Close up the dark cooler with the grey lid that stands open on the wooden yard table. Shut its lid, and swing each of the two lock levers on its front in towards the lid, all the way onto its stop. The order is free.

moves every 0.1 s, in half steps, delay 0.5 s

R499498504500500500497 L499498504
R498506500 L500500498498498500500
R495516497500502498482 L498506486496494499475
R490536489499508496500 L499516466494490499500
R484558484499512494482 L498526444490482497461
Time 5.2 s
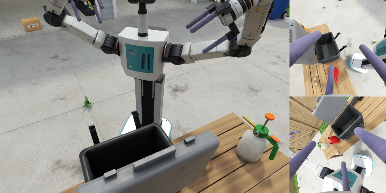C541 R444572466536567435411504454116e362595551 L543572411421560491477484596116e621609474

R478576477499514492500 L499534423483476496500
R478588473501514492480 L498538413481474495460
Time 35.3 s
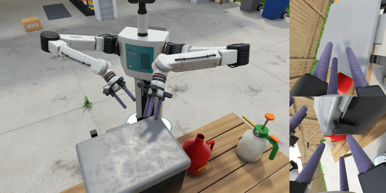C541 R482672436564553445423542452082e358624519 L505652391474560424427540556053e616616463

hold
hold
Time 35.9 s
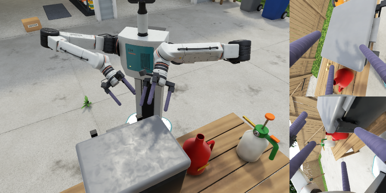C541 R480666439565553445424543451116e356620525 L507644396475560424428541556116e618614467

hold
hold
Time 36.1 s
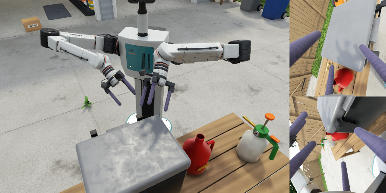C541 R480666439565553445424543451116e356620525 L507644396475560424428541556116e618614467

hold
hold
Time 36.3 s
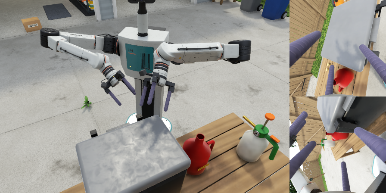C541 R480666439565553445424543451116e356620525 L507644396475560424428541556116e618614467

hold
hold
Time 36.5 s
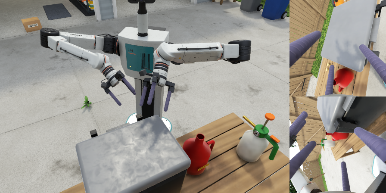C541 R480667439565553445424543451116e356620525 L507644396475560424428541556116e618614467

done
